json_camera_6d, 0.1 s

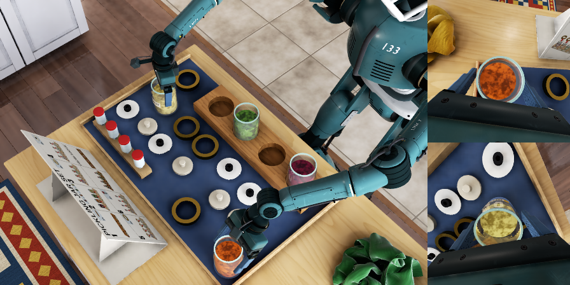R -160 -166 1793, -6 57 82, -31 -79 53, 95. L 39 295 1484, -47 70 54, -51 -71 48, 92. Base. Camera 1497, -2 -55 -84
{"right": {"position": [-0.160, -0.166, 1.793], "rotation": [-0.950, 0.220, -0.222, -0.307, -0.791, 0.529], "gripper": 0.095}, "left": {"position": [0.039, 0.295, 1.484], "rotation": [-0.720, 0.043, -0.693, -0.507, -0.714, 0.482], "gripper": 0.092}, "base": [0.000, 0.000, 0.000]}

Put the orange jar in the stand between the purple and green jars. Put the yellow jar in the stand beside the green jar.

{"right": {"position": [-0.160, -0.166, 1.793], "rotation": [-0.950, 0.220, -0.222, -0.307, -0.791, 0.529], "gripper": 0.069}, "left": {"position": [0.039, 0.295, 1.484], "rotation": [-0.720, 0.043, -0.693, -0.507, -0.714, 0.483], "gripper": 0.069}, "base": [0.000, 0.000, 0.000]}
